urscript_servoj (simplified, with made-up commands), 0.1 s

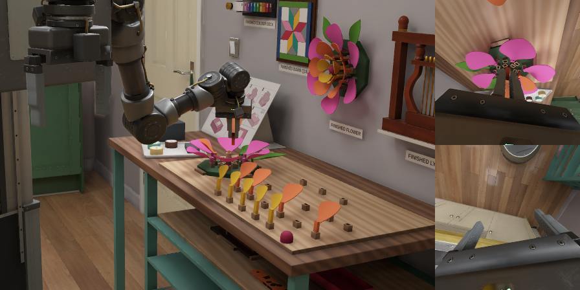R joints 124 36 -118 108 -75 24 159, 505 -278 1261, 0 0 -100, 0 100 0, 110. L joints -11 20 72 103 -2 -105 54, 93 747 999, -20 33 -92, -85 -53 0, 10. Torso joints 927. Base. Camera 1203 -893 1432, -57 79 -23, 81 59 2
right: servoj([2.1645, 0.6214, -2.0543, 1.8887, -1.3111, 0.4140, 2.7759])
right: rq_move(0)
left: servoj([-0.1998, 0.3558, 1.2562, 1.8043, -0.0353, -1.8330, 0.9367])
left: rq_move(233)
set_torso([0.927])
set_base([0.000, 0.000, 0.0000])

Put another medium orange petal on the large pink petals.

left: servoj([-0.2027, 0.4484, 1.3421, 1.6117, 0.0060, -1.7997, 0.9543])
